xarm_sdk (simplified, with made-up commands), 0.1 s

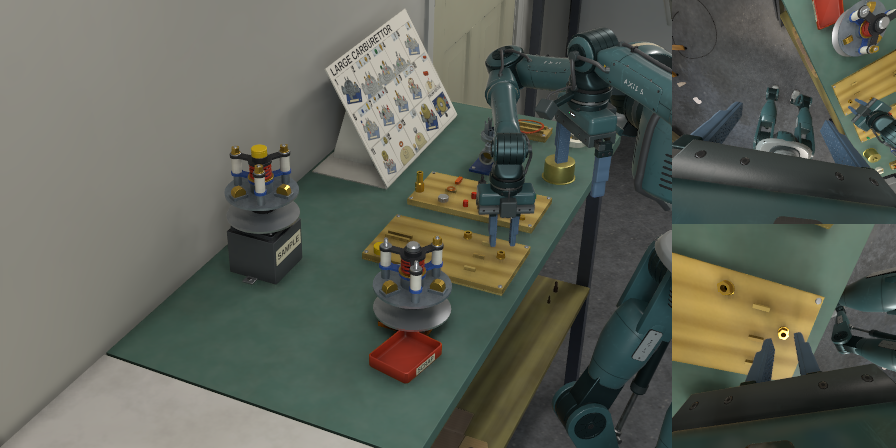R 300 -235 60, 0 0 -100, -96 29 0, 29. L 340 93 393, 0 0 -100, 0 -100 0, 110. Base. Camera 1136 1393 1198, -24 -82 -52, -96 29 -2
right.set_servo_cartesian([299.8, -235.4, 60.2, -180.0, 0.2, -106.6])
right.set_gripper_position(224)
left.set_servo_cartesian([339.9, 93.2, 392.6, 179.9, 0.0, 0.0])
left.set_gripper_position(850)
base.move(0.0, 0.0, 0.0)

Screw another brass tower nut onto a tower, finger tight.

right.set_servo_cartesian([300.0, -236.3, 51.2, -180.0, 0.1, -106.8])
left.set_servo_cartesian([339.9, 93.1, 392.6, 179.9, 0.0, 0.0])
base.move(-0.1, 0.0, 0.0)
